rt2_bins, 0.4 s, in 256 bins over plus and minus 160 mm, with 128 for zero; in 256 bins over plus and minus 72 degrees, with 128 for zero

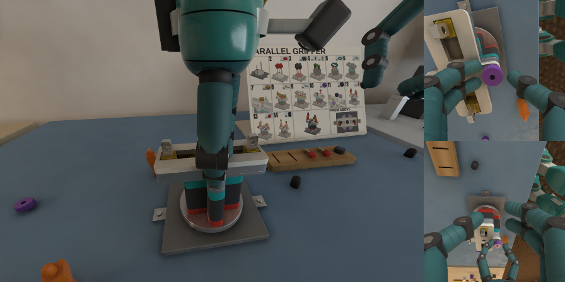R 344 -250 223, 0 31 -95, -100 -8 -2, 24, tips 0 -21 145, 12 20 147, -12 20 147. L 328 -41 149, 0 0 -100, -97 25 0, 30, tips 0 24 145, 12 -23 147, -12 -23 147. Base. Head -9 30. Camera 197 -15 249, 85 -14 -51, -16 -99 0

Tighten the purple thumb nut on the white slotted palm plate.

0 128 128 128 128 128 128 206 128 128 128 128 128 128 128 128 128 129 127 128 128 128 210 194 128 128 128 128 128 128 128 128 128 128 128 128 128 128
